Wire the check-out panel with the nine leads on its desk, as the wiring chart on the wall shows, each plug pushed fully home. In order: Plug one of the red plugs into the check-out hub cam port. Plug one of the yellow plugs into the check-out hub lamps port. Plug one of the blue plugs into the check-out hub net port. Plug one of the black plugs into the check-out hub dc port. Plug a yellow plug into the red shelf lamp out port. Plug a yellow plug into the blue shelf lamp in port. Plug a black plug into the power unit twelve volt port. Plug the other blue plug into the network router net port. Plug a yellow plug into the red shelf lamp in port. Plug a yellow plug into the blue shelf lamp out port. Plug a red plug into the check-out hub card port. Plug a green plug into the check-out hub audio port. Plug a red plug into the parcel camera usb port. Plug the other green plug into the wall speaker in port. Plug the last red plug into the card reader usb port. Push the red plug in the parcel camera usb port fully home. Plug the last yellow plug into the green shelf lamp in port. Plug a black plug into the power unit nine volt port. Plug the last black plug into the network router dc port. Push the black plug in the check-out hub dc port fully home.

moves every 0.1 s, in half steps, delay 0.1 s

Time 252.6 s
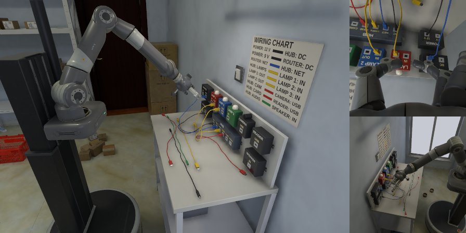C526 R536611545569570518471504596023t500476658i530624657m500522660r470619662e416499510

R498500498496478498500
R498502500496474500500
R502500498496474502500
R500502498496472502500
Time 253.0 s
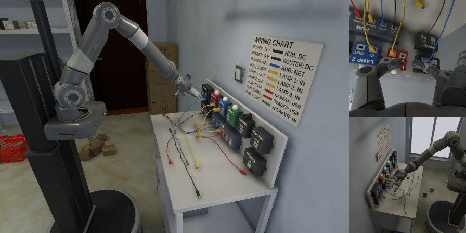C526 R535611545566570527453509588023t500476658i530624657m500522660r470619662e425495494

R498502498494470503500
R500502496494468503500
R500504498495466505500
R502504496495466505500
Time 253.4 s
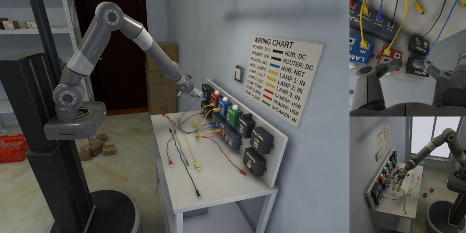C526 R535612545557573538434513574023t500476658i530624657m500522660r470619662e432495480

R502506496494466503500e542520428
R502520498495466507500
R502546496494468513500
R504572498494472517500
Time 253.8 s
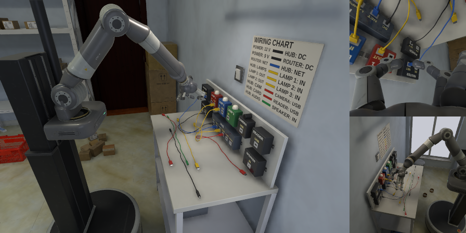C526 R535615545543577547417513555023t500476658i530624657m500522660r470619662e441500467

R504590500495480523500
R504596502495484525500
R502596502495486523500
R502586500496490517500
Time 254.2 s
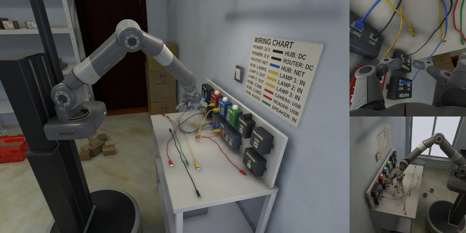C526 R535632545525584548409503542023t500476658i530624657m500522660r470619662e455514464

R500568500499494508500
R498548500500498504500
R500530498
R500518500
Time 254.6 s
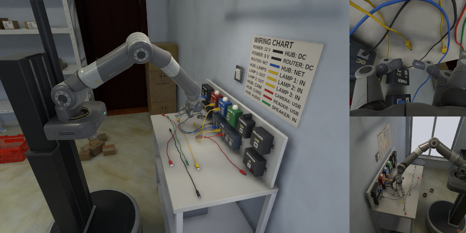C526 R535648545515586548407495537023t500476658i530624657m500522660r470619662e463526464

R500510500
R500504500
hold
hold
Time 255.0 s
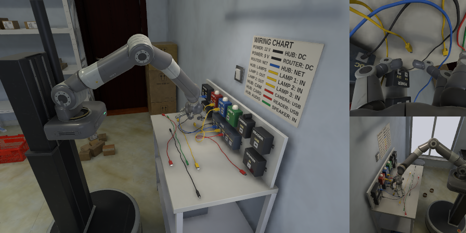C526 R535650545515586548407495537023t500476658i530624657m500522660r470619662e465528464

hold
R500512500
R500528500
R502544502
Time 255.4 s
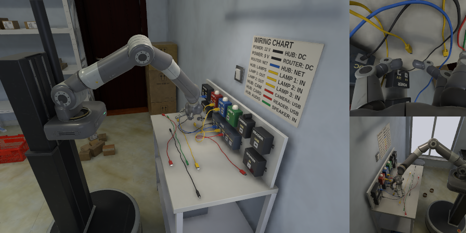C526 R535652544515586548407495537023t500476658i530624657m500522660r470619662e465528464

R502550502
R500546500e517536494
R500536498e513528492
R500526498e508520497
